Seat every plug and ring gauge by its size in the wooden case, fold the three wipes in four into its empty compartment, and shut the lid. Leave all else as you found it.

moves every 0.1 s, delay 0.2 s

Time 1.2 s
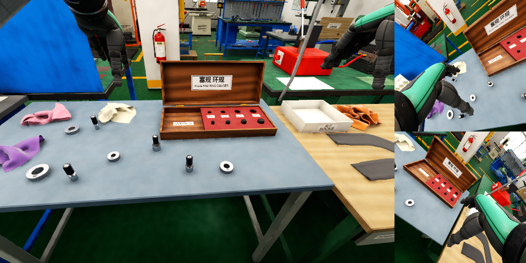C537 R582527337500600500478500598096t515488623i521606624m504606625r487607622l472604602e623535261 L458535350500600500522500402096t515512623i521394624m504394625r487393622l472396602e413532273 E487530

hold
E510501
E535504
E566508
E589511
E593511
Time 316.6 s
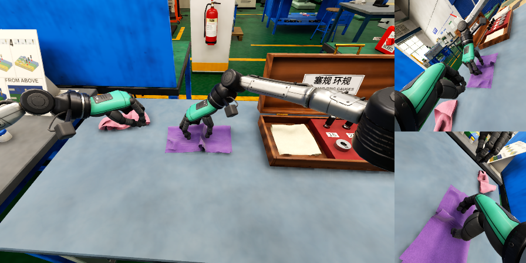C544 R501606353500600500400500503048t515513624i524575625m506576625r490540566l478539560e572540289 L459582342534591525427542446000t516456623i524447625m505450625r490459561l479460555e378548249 E504536

Rt500505500i500495500m500496500
Rt500505500i500495500m500496500
Rt500505500i500495500m500496500
Rt500505500i500495500m500496500
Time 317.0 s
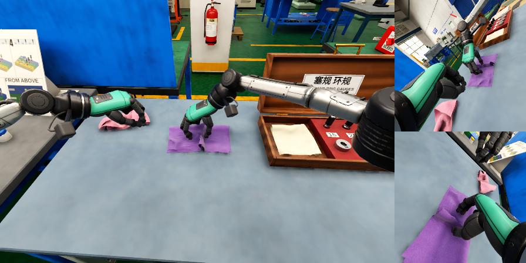C544 R501606353499600500400499503039t515517624i524570625m506571625r490540566l478539560e572540289 L459582342534591525427542446000t516456623i524447625m505450625r490459560l479460555e378548249 E504536

Rt500505500i500495500m500496500 Lm501502499
Rt500505500i500495500m500496500
Rt500505500i500494500m500496500
Rt500505500i500494500m500496500
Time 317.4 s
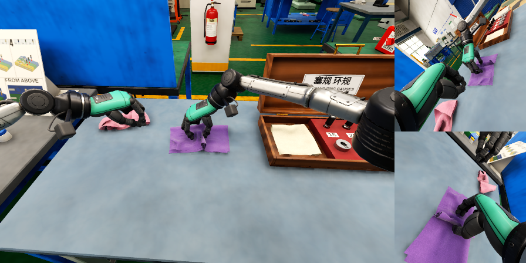C544 R501606353499600500400499503029t515521624i524564626m506566625r490540566l478539560e572540289 L459582342533591525427542446000t516456623i524447625m506450625r490459561l479460555e378548249 E504536

Rt500505500i500494500m500496500
Rt500505500i500494500m500496500
Rt500506500i500494500m500496500 Lt500497499
Rt500506500i500493499m500495500
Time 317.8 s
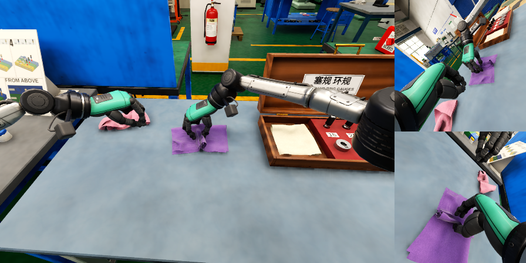C544 R501606353499600500400499503019t515525624i524557626m506561625r490540566l478539560e572540289 L459582342534591525427542446000t516456623i524447625m507450625r490459561l479460555e378548249 E504536

Rt500506500i500493499m500495500
Rt500506500i500494499m500495500 Lt501498499
Rt500506500m500495500 Lm499501500
Rt501507500m500495500
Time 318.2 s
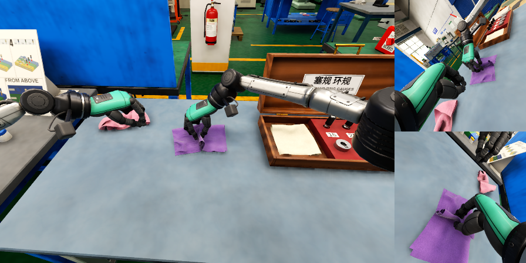C544 R501606353500600500400500503006t514531625i524549625m506555625r490540566l478539560e572540289 L459582342533591525427542446000t516456623i524447625m507450625r490459561l479460555e378548249 E504536

Rt501502499m500495500
Rm500494500 Lm500501499
Rt501512497i498496499m500497498r500500499
Rt502519495i497494498m499496497r500500497l501500497 Lm500501499
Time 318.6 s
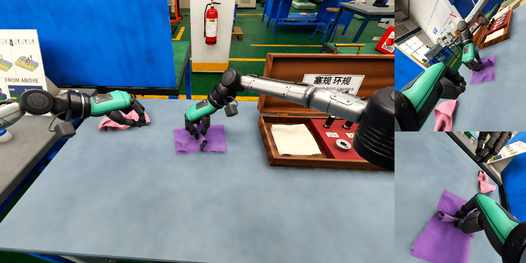C544 R501606353500600500400500503002t514532625i524547625m506550626r490540566l478539560e572540289 L459582342533591525427542446000t516456623i524447625m506450626r490459561l479460555e378548249 E504536

Rt503524493i497492497m499494496
Rr500500497
Rr500500497l501500498
Ri496491496r500500497l500500498 Lm500502499
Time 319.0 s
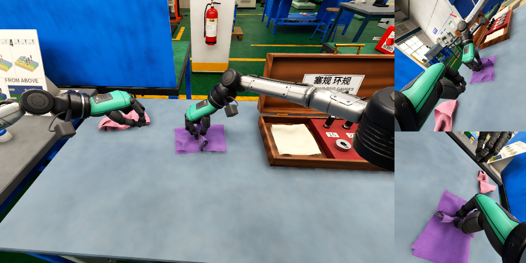C544 R501606353499600500400499503001t514533625i524548625m506550625r490540563l479539557e572540289 L459582342533591525426542446000t516456623i524447625m506450625r490459561l479460555e378548249 E504536

Rr500500497l500500498
Rr500500497l500500498
Rl500501498
R501503499r500501498l500501498
